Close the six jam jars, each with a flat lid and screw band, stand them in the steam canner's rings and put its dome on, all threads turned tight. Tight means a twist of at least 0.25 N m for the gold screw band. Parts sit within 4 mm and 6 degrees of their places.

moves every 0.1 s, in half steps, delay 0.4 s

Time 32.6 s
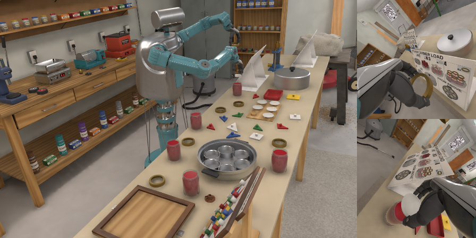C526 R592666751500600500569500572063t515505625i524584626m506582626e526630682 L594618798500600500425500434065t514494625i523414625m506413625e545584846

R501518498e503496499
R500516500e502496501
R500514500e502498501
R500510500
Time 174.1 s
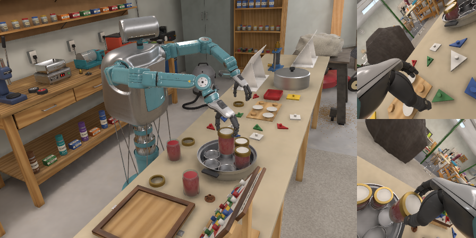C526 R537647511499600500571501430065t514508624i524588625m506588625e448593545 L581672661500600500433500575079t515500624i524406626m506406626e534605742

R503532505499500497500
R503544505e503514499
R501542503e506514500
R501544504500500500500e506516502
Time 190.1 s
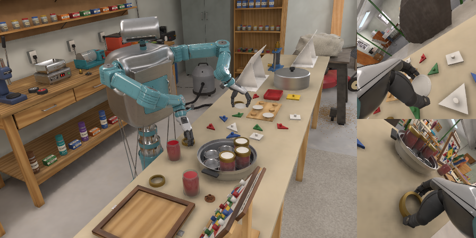C526 R495701589500600500527500404066t515506625i524587626m506587625e453621558 L574672632500600501400500508063t516492624i524414625m506415625e558605704

R500402500500462500500e478416470 L416494427499534502500e499492430
R499400485502448501500e453410456 L414494426499534502500e495496429
R494408460501436503500 L412496426499534502500e492500426
R490430432500432500500 L413496424500534500500e488500420
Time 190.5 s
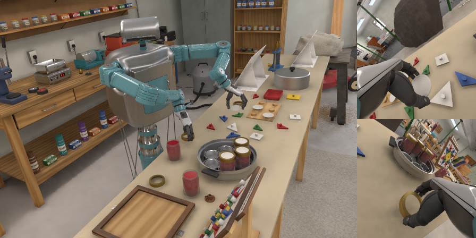C526 R495691589500600500531500405065t515506624i524587625m506586625e452616556 L565672623500600501402500521063t516492624i524414625m506415625e559606698

R485462409500436500500 L413494424500534500500e483500421
R483490396500440500500 L415494425498534499500e477502421
R482502391500444500500 L415494425497534501500e474498424
R482508391500446500500 L414496426499534502500e469500425
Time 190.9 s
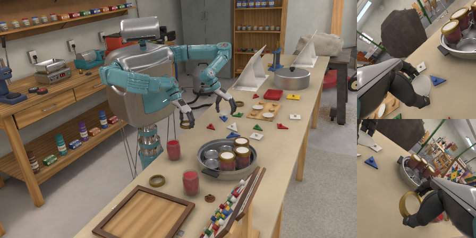C526 R495671585500600500562500421065t515506624i524587625m506586625e442598547 L547671608500600501410500544063t516492624i524414625m506415625e558605682

R482512391502448501500 L414494426500534500500e465500426
R484510398503452499500 L421494433500532500500e464500434
R488508414501458498500 L432496443497526501500e468500448
R490504425499464497500 L442496450497522501500
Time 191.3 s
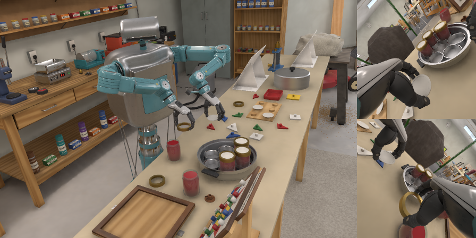C526 R491667565499600500590500455065t515506624i524587625m506586625e414592535 L529669592500600500424500565063t516492624i524414625m506415625e553605666

R492504428498466499500e482522496 L446498451500522500500
R490506425498466499500e480554491 L444496451500524500500
R488508425500464500500e482568492 L441496448497524501500
R488508420500460500500e500572494 L438496444497524501500
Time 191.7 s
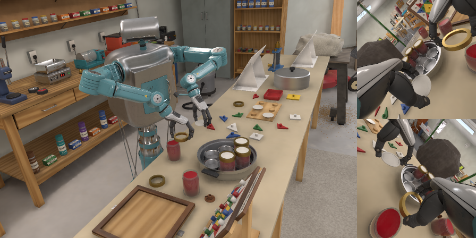C526 R488669544499600501599501488065t515506624i524587625m506586625e399590534 L512668578500600501440500580063t516492624i524414625m506415625e546605652

R486510414500456500500 L431496440500528500500
R488510419499458497500 L434496443500526500500
R491506436499468497500 L447496456499520502500e464520469
R495502463498480499500 L469498473497512501500e480524485
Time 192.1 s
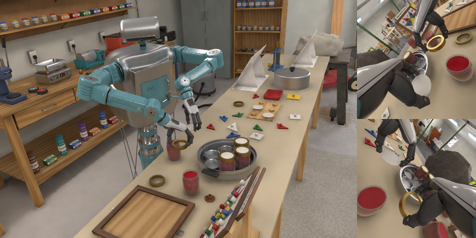C526 R486670529499600500599501512065t515506624i524587625m506586625e395598533 L501668568500600500454500589063t516492624i524414625m506415625e539605643

R499500485 Le491516495
L499500497
hold
hold
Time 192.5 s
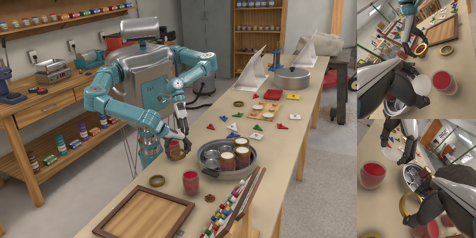C526 R483672513500600501592500539065t515506624i524587625m506586625e401608532 L487667557500600501470499595063t516492624i524414625m506415625e530607634

hold
hold
hold
L486510498e491518495
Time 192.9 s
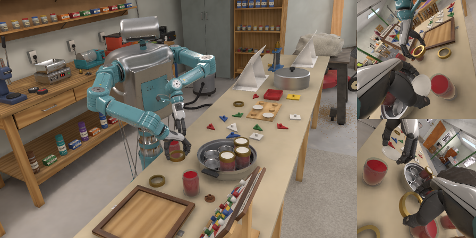C526 R483672511500600500591500542065t515506624i524587625m506586625e403609533 L486667555500600500472500596063t516492624i524414625m506415625e529609633

L475520494e480538489
L465528491e473548487
L465528491501502498500e470548488
L470526495e473542491
L480522496e480532496
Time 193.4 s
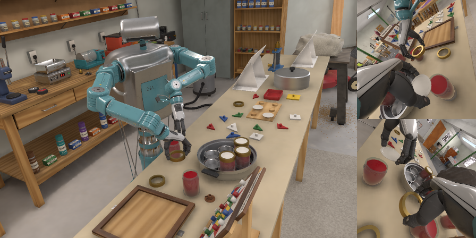C526 R483672511500600500591500542065t515506624i524587625m506586625e403609533 L484668555499600500472500596063t516492624i524414625m506415625e528610633

L488520498e488526498
L494518500e491524501
L498516499
L498514499
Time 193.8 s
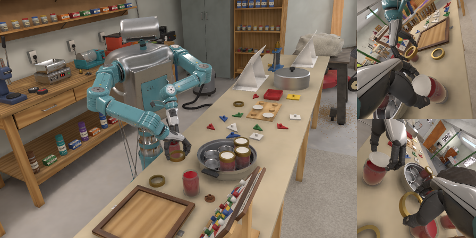C526 R483672511500600500591500542065t515506624i524587625m506586625e403609533 L478674553500600500473500596063t516492624i524414625m506415625e522620631

L500510500
L500504500
hold
hold
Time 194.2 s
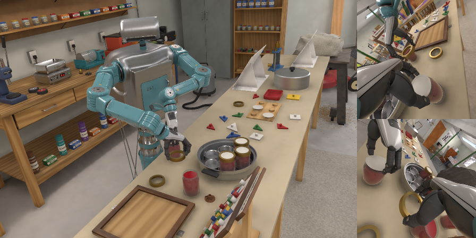C526 R483672511500600500591500542065t515506624i524587625m506586625e403609533 L477677553500600500473500596063t516492624i524414625m506415625e520625631

hold
L501500498
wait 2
Lt500499500
Lt500501500i500499500m500499500
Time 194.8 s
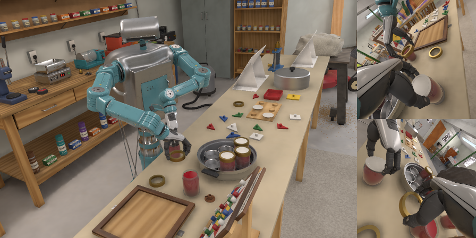C526 R483672511500600500591500542065t515506624i524587625m506586625e403609533 L477678553500600500473500596063t516492624i524414625m506415625e520625631

Lt500502500i500498500m500498500
Lt500503500i500497500m500497500
Lt500503500i500497500m500497500
Lt500505500i500495500m500494500
hold
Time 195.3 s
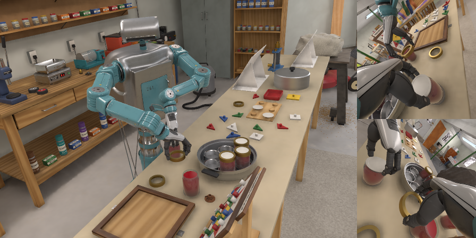C526 R483672511500600500591500542065t515506624i524587625m506586625e403609533 L477678553500600500473500596064t516493624i524414625m506414625e520625631

Li500497500
hold
L500496500
L499476502
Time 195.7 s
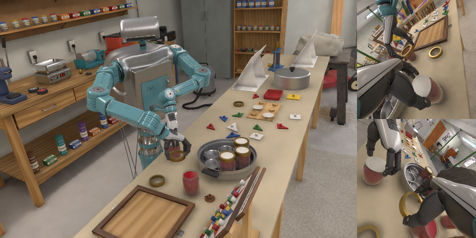C526 R483672511500600500591500542065t515506624i524587625m506586625e403609533 L477678553500600500473500596072t515497624i524409626m506410625e520625631

L503456505
R500500500 L522452517
R501500504500496500500 L546462534
R503498524500478500500 L570482552e571488548
R505492550500454500500 L585496563e580494565
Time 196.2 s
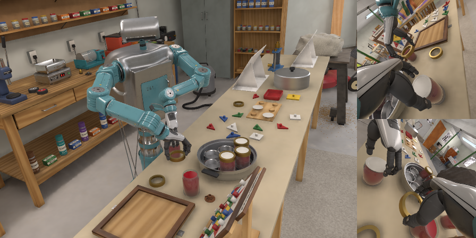C526 R483672511500600500591500542065t515506624i524587625m506586625e403609533 L477676553500600500473500596076t515499624i524408626m506407625e520625631

R507488578500430500500 L591504569e580500578
R506484599500412500500 L591504571e573500586
R507484609500402500500 L591506571e566498590
R508482612502398501500 L591506569e558496594
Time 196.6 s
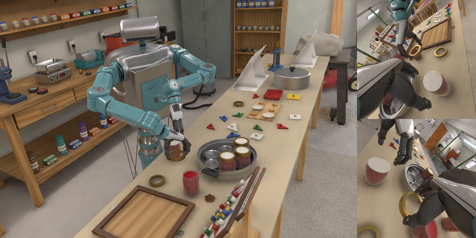C526 R483672514500600500586500552065t515506624i524587625m506586625e404609533 L487669561500600500473501596076t515499624i524408626m506407625e534621640

R507482609501400503500 L593506570e552494599
R508484601499408502500 L593504570e545492603
R506488580500428500500 L591504571e536490604
R503492556502450501500 L591504571e527488605
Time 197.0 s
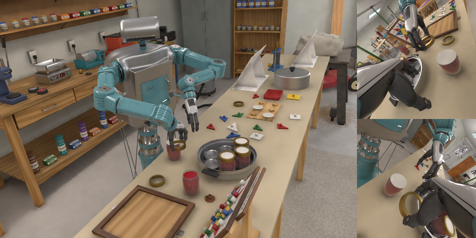C526 R484669531501600500546500589065t515506624i524587625m506586625e412609534 L504669574500600499473501596076t515499624i524408626m506407625e546621654

R501494530502472501500 L591504569e520486603
L590504567e511484596
L586506565e504484592
L581504562
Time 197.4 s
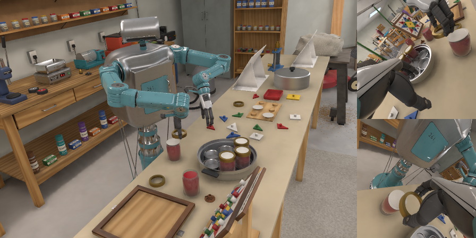C526 R486666552500600500484500599065t515506624i524587625m506586625e425607537 L523670589500600500473500596076t515499624i524408626m506407625e555619675

L566504550
L546502534
L524502518500498500500
hold
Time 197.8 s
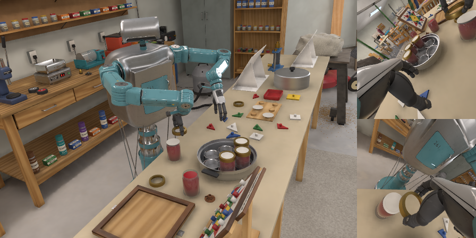C526 R486665555500600500472500596065t515506624i524587625m506586625e428607538 L544672604500600500473500596076t515499624i524408626m506407625e558616700

hold
hold
hold
R487512496
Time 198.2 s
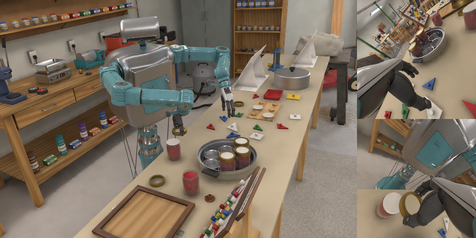C526 R486665555500600501472499596065t515506624i524587625m506586625e428607538 L552672611500600500473500596076t515499624i524408626m506407625e557615706

R473524493
R463530490
R466530489498500499500
R473528491t504535494m500484498
R483524495
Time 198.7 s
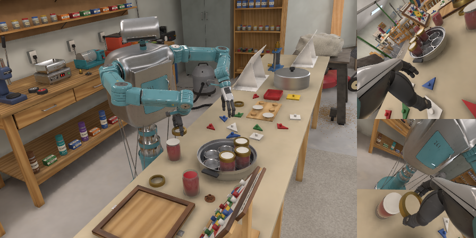C526 R485666555500600501472500596065t515506624i524587625m506586625e427607538 L552672611500600500472500596076t515499624i524408626m506407625e557615706

R490520497
R496516499
R500516500
R500516500
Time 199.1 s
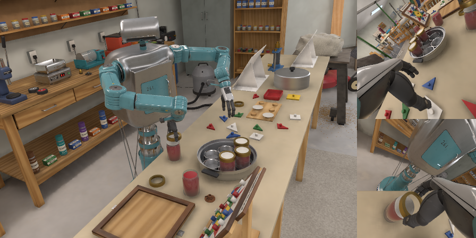C526 R478672553500600500472500596065t515506624i524587625m506586625e421610536 L552672611500600500472500596076t515499624i524408626m506407625e557615706

hold
hold
Rt501535494m500483497
hold
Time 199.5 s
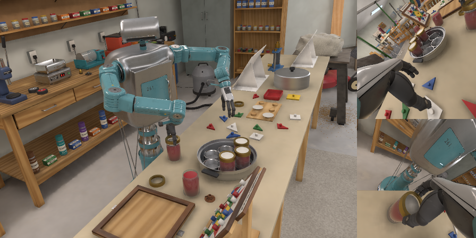C526 R477676553500600500472500596065t517506624i524587625m506586626e420612536 L552672611500600500472500596076t515499624i524408626m506407625e557615706

hold
R500502500
R500504500
R500506500
R500506500
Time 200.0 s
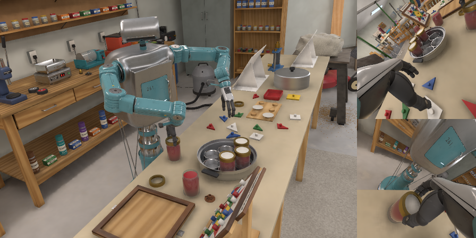C526 R477677553500600500472500596065t517506624i524587625m506586625e420613536 L552672611500600500472500596076t515499624i524408626m506407625e557615706

R500508500500514500500
R500508500499540502500
R500510500499568502500
R499510497500590500500
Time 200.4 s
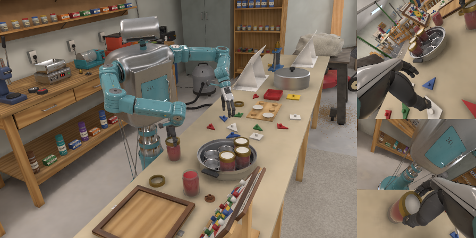C526 R477678553500600500472500596065t516506624i524587625m506586626e420613536 L552672611500600500472500596076t515499624i524408626m506407625e557615706

R499508497498602499500
R499506497498606499500
R499506497500606500500
R497508497500606500500t501535495m500484498
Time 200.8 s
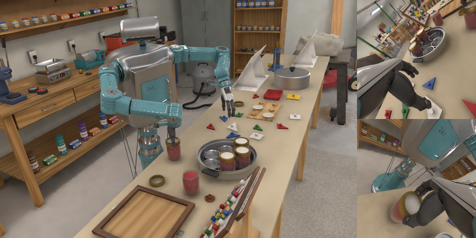C526 R477678553499600499498500600065t516506624i524587625m506586625e414614535 L552672611500600500472500596076t515499624i524408626m506407625e557615706

R497508497500606500500
R496508499496600499500
R494508498494596500500 L501500498
R496508501499606502500
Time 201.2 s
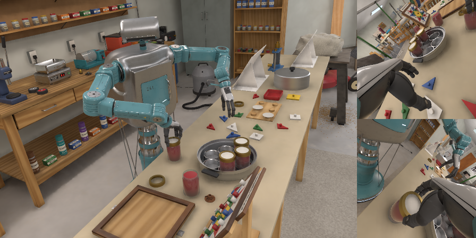C526 R477678553499600499565501576065t516506624i524587625m506586625e395613533 L552672611500600500472500596076t515499624i524408626m506407625e557615706

R498508499504616501500
R498508499503614499500
R498508499500610500500
R500508500499608502500
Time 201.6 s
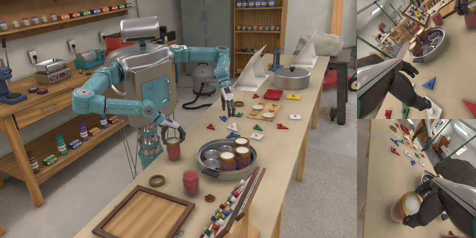C526 R477678552499600497599501515065t515506624i524587625m506586625e386610534 L552672611500600500472500596076t515499624i524408626m506407625e557615706

R500508500499608502500
R497508501499606502500
R497508501499606502500
R497510501501606503500
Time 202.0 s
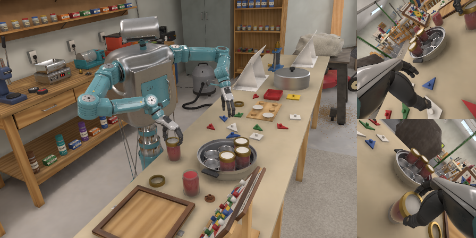C526 R477678552500600500573500432065t514506624i524586625m506586625e397620534 L552672611500600500472500596076t515499624i524408626m506407625e557615706

R499508502501606504500t504536494
R499506502499594504500
R497506501499576502500
R497506501502548501500
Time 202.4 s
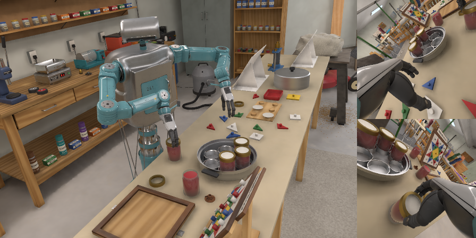C526 R477679552501600500516500401065t514506624i524586625m506586625e411628537 L552672611500600500472500596076t515499624i524408626m506407625e557615706

R498506499502522501500
hold
hold
R498484499e505470497 L494496487496502518500t500504500i500496500m500497500
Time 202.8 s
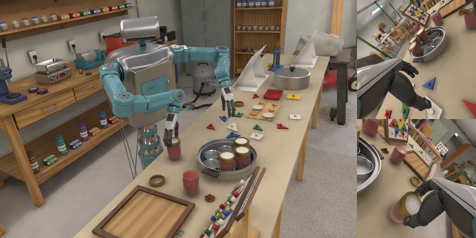C526 R477679553500600500452500412065t514506624i524586625m506586625e428619540 L553672611500600500472500596076t515499624i524408626m506407625e557615706

R499462502500494500500e504444493 L483492474490504537500t500508500i500492500m500492500
R508448507500470500500e502422492 L475486460484506556500
R513450512500444500500e496422494 L467482452481508572500
R518458516500422500500e483436493 L464480442480508582500
